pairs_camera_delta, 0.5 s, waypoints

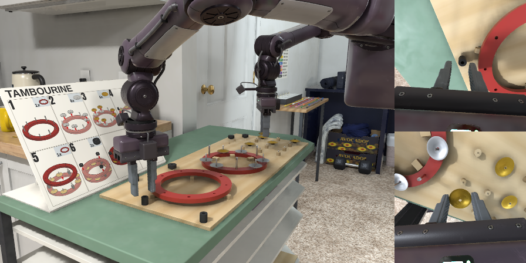R 231 0 1141, 0 98 22, 3 -22 98, 39. L -120 126 742, 0 98 22, 83 -12 54, 30. Base. Camera 334, 0 -98 -22

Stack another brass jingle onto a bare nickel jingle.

R: position x=-81 y=+23 z=-28 rotation rx=+0.0 ry=-0.1 rz=+0.4 grip=-10 | L: position x=+1 y=-1 z=-1 rotation rx=+0.0 ry=+0.0 rz=+0.1 | base forward=+0 left=+0 turn_left=+0.0
